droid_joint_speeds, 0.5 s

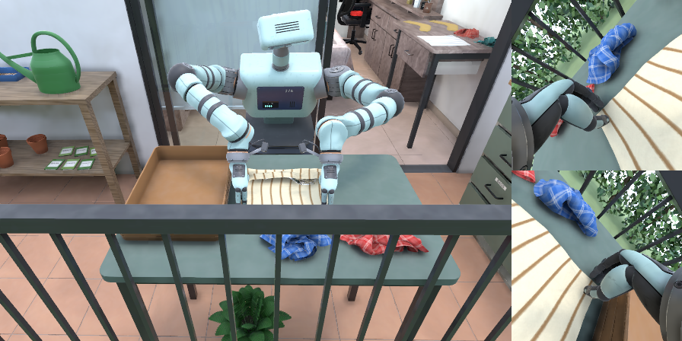R joints 131 51 -111 83 -113 59 -129, 712 -120 842, 0 0 -100, 100 0 0, 17, tips 13 25 105, 18 54 106, 3 54 105. L joints 109 51 -75 81 88 -82 83, 718 112 842, 0 0 -100, -100 1 0, 16, tips 12 -25 104, 18 -54 105, 4 -54 105. Torso joints 82. Base. Camera 1416 -46 1468, -81 -4 -59, -3 100 -2

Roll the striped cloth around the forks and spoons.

[-0.03, -0.01, -0.01, 0.02, -0.06, -0.03, 0.07, 0.79, 0.000, 0.000, 0.000, 0.000, 0.000, 0.000, 0.000, 0.000, 0.000, -0.04, -0.01, -0.01, 0.01, -0.05, 0.03, 0.01, 0.79, 0.000, 0.000, 0.000, 0.000, 0.000, 0.000, 0.000, 0.000, 0.000, 0.000, 0.000, 0.000, 0.000]
